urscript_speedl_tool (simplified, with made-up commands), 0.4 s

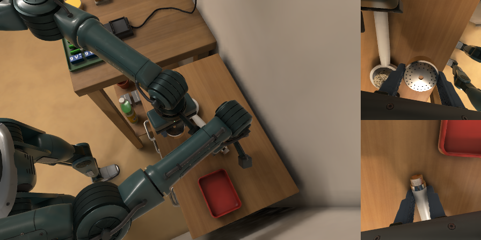R 88 620 175, -1 100 2, -79 1 -62, 23. L -43 567 211, -1 100 0, -88 -1 -48, 57. Base. Camera 636, -4 92 38, 100 5 0

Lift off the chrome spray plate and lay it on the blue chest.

right: speedl(in_tool([0.000, 0.000, 0.000, 0.00, 0.00, 0.00]), a=5)
right: rq_move(252)
left: speedl(in_tool([0.005, 0.005, 0.104, 0.01, 0.00, 0.01]), a=5)
left: rq_move(141)
set_base([0.000, 0.000, 0.000])
